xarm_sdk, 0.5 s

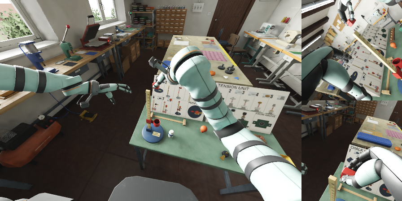R 457 44 415, 10 55 -83, 98 -19 0, 13, tips 14 27 104, 17 53 105, 2 52 105. L 450 213 326, 24 -38 -89, -47 76 -45, 81, tips 13 10 103, 18 -89 104, 3 -89 105. Base. Camera 100 14 666, 71 11 -70, 14 -99 -1
right.set_servo_cartesian([457.5, 44.5, 415.2, -179.7, -34.2, 78.8])
right.set_gripper_position(140)
right.move_thumb(13.7, 27.0, 104.4)
right.move_index(16.6, 53.4, 105.3)
right.move_middle(2.1, 52.2, 105.2)
left.set_servo_cartesian([449.8, 212.8, 326.5, -153.1, 0.1, -148.0])
left.set_gripper_position(850)
left.move_thumb(12.7, 10.3, 103.3)
left.move_index(17.8, -89.0, 104.3)
left.move_middle(3.4, -89.5, 105.3)
base.move(0.0, 0.0, 0.0)

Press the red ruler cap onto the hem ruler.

right.set_servo_cartesian([460.3, 80.7, 403.3, -179.6, -34.6, 79.8])
right.set_gripper_position(1)
right.move_thumb(13.7, 37.6, 101.0)
right.move_index(17.1, 47.4, 103.6)
right.move_middle(2.6, 47.8, 103.5)
left.set_servo_cartesian([449.9, 212.5, 326.7, -153.1, 0.1, -148.0])
